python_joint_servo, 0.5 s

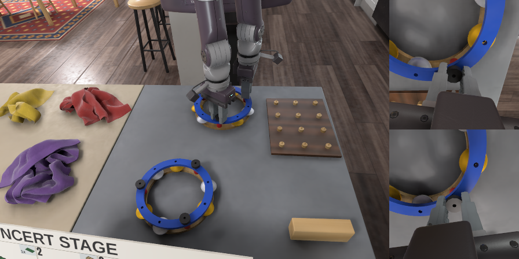R joints -29 50 42 73 0 16 -116, 398 -4 51, 0 0 -100, 58 82 0, 24. L joints -27 45 44 107 0 -16 -74, 268 83 50, 0 0 -100, -98 20 0, 23. Torso joints 799. Base. Camera 976 57 592, -68 -17 -71, -14 98 -10
right.servo_j([-0.502, 0.866, 0.726, 1.280, -0.001, 0.272, -2.023])
right.gripper.move(0.024)
left.servo_j([-0.474, 0.787, 0.759, 1.872, -0.003, -0.279, -1.300])
left.gripper.move(0.023)
torso.move(0.799)
base.move(0.000, 0.000, 0.000)

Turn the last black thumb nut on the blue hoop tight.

right.servo_j([-0.504, 0.868, 0.725, 1.277, -0.001, 0.275, -0.932])
right.gripper.move(0.013)
left.servo_j([-0.473, 0.787, 0.758, 1.872, -0.007, -0.276, -1.299])
left.gripper.move(0.013)
